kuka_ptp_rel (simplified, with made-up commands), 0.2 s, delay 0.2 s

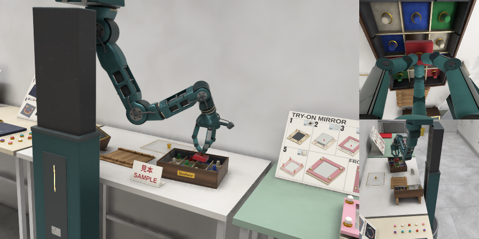R joints 74 22 99 25 -100 139, 230 -393 116, -12 8 -99, -91 38 14, 7, tips 0 -11 152, 11 6 153, -10 6 152. Torso joints 770. Base. Camera -971 -890 538, 87 44 -23, 46 -88 6

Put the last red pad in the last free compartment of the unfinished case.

PTP_REL {A1 -0.01, A2 -0.44, A3 -0.98, A4 -0.07, A5 1.31, A6 -0.59}
GRIP(0.0)
